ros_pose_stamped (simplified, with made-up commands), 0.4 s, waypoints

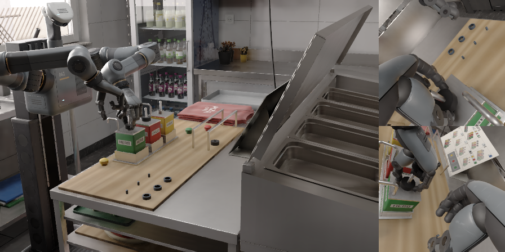R 527 -280 234, -2 -2 -100, 58 81 -3, 36, tips 17 21 124, 26 73 125, 6 73 125, -13 40 66. L 507 -141 157, 0 2 -100, -95 32 1, 18, tips 16 -22 123, 26 -70 125, 6 -43 70, -13 -40 62. Base. Camera 1389 -1451 649, -41 86 -31, 90 43 -2
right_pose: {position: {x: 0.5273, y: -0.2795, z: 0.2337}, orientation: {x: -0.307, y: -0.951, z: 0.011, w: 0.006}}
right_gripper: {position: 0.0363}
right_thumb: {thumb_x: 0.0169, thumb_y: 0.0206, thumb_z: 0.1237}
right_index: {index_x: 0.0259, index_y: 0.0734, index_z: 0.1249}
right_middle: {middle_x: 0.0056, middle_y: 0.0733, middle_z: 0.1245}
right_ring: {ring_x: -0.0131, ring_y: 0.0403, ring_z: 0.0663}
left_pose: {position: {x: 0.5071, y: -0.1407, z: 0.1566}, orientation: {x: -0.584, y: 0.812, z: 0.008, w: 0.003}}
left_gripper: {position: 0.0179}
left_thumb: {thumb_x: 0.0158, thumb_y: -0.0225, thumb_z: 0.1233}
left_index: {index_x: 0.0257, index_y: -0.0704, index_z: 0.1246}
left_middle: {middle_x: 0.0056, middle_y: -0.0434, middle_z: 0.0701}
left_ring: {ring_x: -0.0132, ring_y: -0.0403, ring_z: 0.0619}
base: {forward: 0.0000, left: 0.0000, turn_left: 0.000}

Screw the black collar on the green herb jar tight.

right_pose: {position: {x: 0.5282, y: -0.2795, z: 0.2333}, orientation: {x: -0.307, y: -0.951, z: 0.012, w: 0.007}}
right_gripper: {position: 0.0365}
right_thumb: {thumb_x: 0.0170, thumb_y: 0.0212, thumb_z: 0.1236}
right_index: {index_x: 0.0262, index_y: 0.0732, index_z: 0.1249}
right_ring: {ring_x: -0.0134, ring_y: 0.0399, ring_z: 0.0661}
left_pose: {position: {x: 0.5096, y: -0.1433, z: 0.1564}, orientation: {x: -0.214, y: 0.977, z: 0.006, w: -0.001}}
left_gripper: {position: 0.0029}
left_thumb: {thumb_x: 0.0177, thumb_y: -0.0353, thumb_z: 0.1213}
left_index: {index_x: 0.0247, index_y: -0.0598, index_z: 0.1226}
left_middle: {middle_x: 0.0056, middle_y: -0.0434, middle_z: 0.0662}
left_ring: {ring_x: -0.0132, ring_y: -0.0403, ring_z: 0.0590}
